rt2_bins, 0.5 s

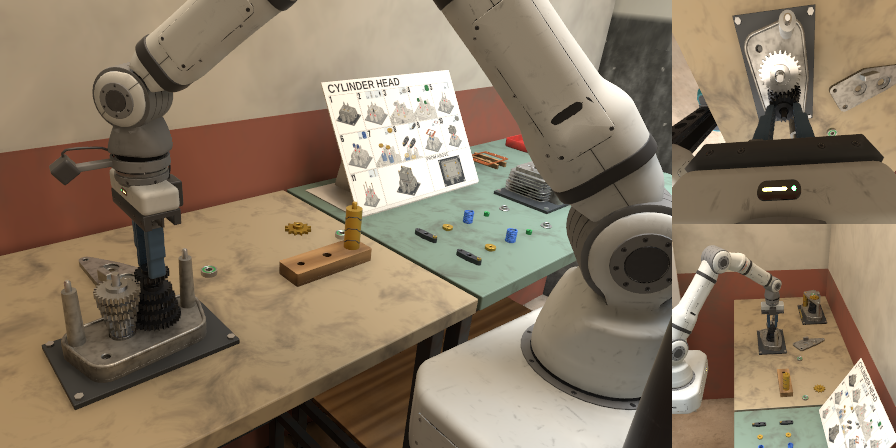R 476 384 123, 0 0 -100, 100 6 0, 25. Base. Camera -183 575 496, 73 -54 -42, -58 -81 6

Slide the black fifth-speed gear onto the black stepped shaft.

0 128 128 119 128 127 128 220 128 128 128
